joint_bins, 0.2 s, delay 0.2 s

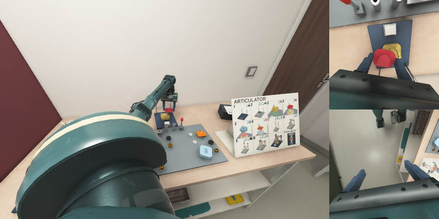R joints 137 37 -105 99 -51 98 -119, 389 -148 372, 0 0 -100, 0 100 0, 110. L joints 45 56 -4 54 43 -107 22, 436 637 96, 1 0 -100, -77 63 0, 59. Torso joints 423. Base. Head 60 32. Camera 74 77 512, 42 73 -53, 86 -50 0

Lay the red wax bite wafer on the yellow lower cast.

128 128 128 128 128 128 128 255 119 127 134 129 128 132 141 128 128 128 128 128 128 128
